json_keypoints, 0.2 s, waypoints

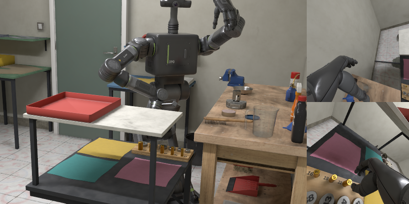R 342 -284 111, 2 -2 -100, 58 -82 2, 31, tips 15 24 124, 23 70 126, 6 69 125, -10 40 66, -21 39 59. L 505 -10 680, 0 0 -100, -100 0 0, 96, tips 15 12 123, 21 -106 124, 4 -106 125, -13 -107 122, -28 -104 102. Base. Camera 2014 -1050 767, -88 41 -25, 41 91 3
{"right": {"points": [339.9, -282.5, 231.1, 327.2, -263.8, 110.6, 356.5, -305.0, 111.7], "thumb": [15.2, 23.9, 124.4], "index": [23.4, 69.5, 125.8], "middle": [5.9, 69.2, 125.4], "ring": [-9.8, 40.5, 66.0], "little": [-21.5, 38.8, 59.4]}, "left": {"points": [505.1, -10.5, 799.7, 446.6, -10.1, 680.0, 562.6, -10.0, 679.5], "thumb": [15.0, 12.0, 123.1], "index": [21.1, -105.7, 124.2], "middle": [4.0, -106.2, 125.3], "ring": [-12.5, -106.9, 121.5], "little": [-28.1, -104.4, 102.2]}, "base": [0.0, 0.0, 0.000]}

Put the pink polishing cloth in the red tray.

{"right": {"points": [347.3, -305.0, 250.9, 332.3, -286.6, 130.6, 365.0, -325.0, 131.2], "thumb": [15.4, 23.9, 124.4], "index": [23.4, 69.4, 125.9], "middle": [5.8, 69.0, 125.4], "ring": [-9.8, 40.5, 66.2], "little": [-21.3, 38.9, 59.5]}, "left": {"points": [505.2, -10.7, 799.7, 446.6, -10.2, 680.0, 562.6, -10.1, 679.5]}}
